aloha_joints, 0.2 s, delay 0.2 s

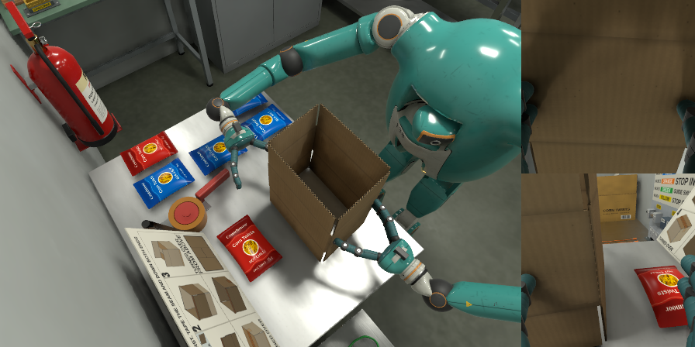R joints 51 50 -22 67 135 -79 4, 547 -186 151, 3 99 -17, 100 -3 0, 126, tips 0 -77 144, 12 74 147, -12 74 147. L joints 59 73 -71 106 17 42 -43, 437 96 154, 13 -99 2, 99 13 0, 126, tips 0 74 146, 12 -75 146, -12 -75 146. Torso joints 454. Base. Camera 807 260 987, -26 -45 -86, -82 57 -4
[1.025, 1.282, -1.248, 1.844, 0.294, 0.733, -0.747, 1.00, 0.000, 0.074, 0.146, 0.012, -0.075, 0.146, -0.012, -0.075, 0.146, 0.884, 0.879, -0.386, 1.177, 2.364, -1.372, 0.074, 1.00, 0.000, -0.077, 0.144, 0.012, 0.074, 0.147, -0.012, 0.074, 0.147, 0.454, 0.000, 0.000, 0.000]

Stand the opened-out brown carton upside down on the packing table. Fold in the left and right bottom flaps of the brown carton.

[0.623, 1.226, -0.858, 2.117, 0.580, 0.283, -1.139, 0.92, 0.000, 0.068, 0.149, 0.012, -0.069, 0.149, -0.012, -0.070, 0.148, 0.851, 0.874, -0.382, 1.261, 2.340, -1.274, 0.096, 0.99, 0.000, -0.068, 0.148, 0.012, 0.073, 0.146, -0.012, 0.074, 0.147, 0.453, 0.000, 0.000, 0.000]
